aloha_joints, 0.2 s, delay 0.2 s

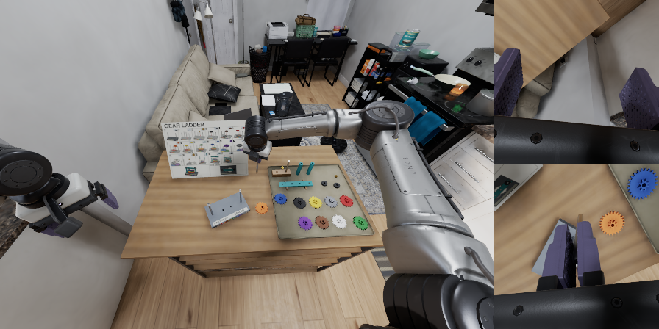R joints 99 57 -109 103 78 -83 -70, 537 -375 256, 12 -24 -96, -89 -45 0, 7. L joints 96 29 -86 85 95 -97 56, 585 137 376, 0 0 -100, 0 100 0, 94. Torso joints 466. Base. Head -40 50. Camera 219 -49 751, 49 -41 -77, -64 -77 0
[1.684, 0.505, -1.508, 1.479, 1.660, -1.697, 0.984, 1.00, 1.733, 1.001, -1.907, 1.791, 1.354, -1.441, -1.224, 0.07, 0.466, 0.000, 0.000, 0.000, -0.697, 0.872]

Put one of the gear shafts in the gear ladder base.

[1.685, 0.505, -1.507, 1.480, 1.660, -1.698, 0.985, 1.00, 1.785, 0.880, -1.896, 1.875, 1.392, -1.438, -1.328, 0.01, 0.466, 0.000, 0.000, 0.000, -0.696, 0.872]
